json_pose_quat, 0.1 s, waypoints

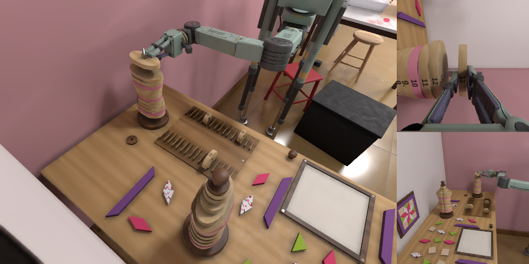R 743 -413 282, 98 -18 -1, 1 -1 100, 15. Base. Camera 1310 16 695, -61 -24 -76, -43 90 6
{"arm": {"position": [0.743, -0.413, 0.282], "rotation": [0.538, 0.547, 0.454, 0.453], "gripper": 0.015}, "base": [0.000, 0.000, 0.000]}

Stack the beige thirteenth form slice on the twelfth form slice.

{"arm": {"position": [0.743, -0.413, 0.266], "rotation": [0.540, 0.546, 0.457, 0.450], "gripper": 0.008}}
